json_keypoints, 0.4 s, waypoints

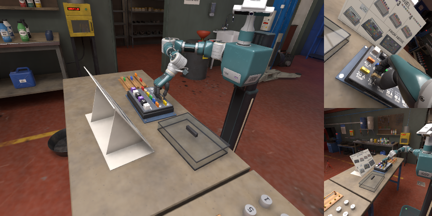R 520 -81 69, 0 0 -100, 100 2 0, 4, tips 15 35 124, 23 54 125, 6 54 125, -10 42 56, -22 41 51. Base. Camera 939 694 545, -41 -74 -53, -89 46 5
{"arm": {"points": [519.9, -80.2, 189.5, 508.1, -81.0, 69.5, 532.3, -80.5, 69.5], "thumb": [14.8, 35.0, 123.7], "index": [23.0, 54.4, 125.0], "middle": [5.9, 54.0, 125.2], "ring": [-9.7, 42.0, 56.0], "little": [-21.8, 41.4, 51.2]}, "base": [0.0, 0.0, 0.000]}

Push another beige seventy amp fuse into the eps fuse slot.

{"arm": {"points": [518.8, -79.5, 172.3, 509.4, -80.5, 52.3, 529.4, -80.2, 52.3], "thumb": [17.7, 64.6, 110.6], "index": [20.2, 40.6, 119.2], "middle": [5.1, 40.0, 117.2], "ring": [-9.7, 42.1, 55.6], "little": [-21.1, 40.6, 52.0]}, "base": [-0.2, 0.2, 0.000]}
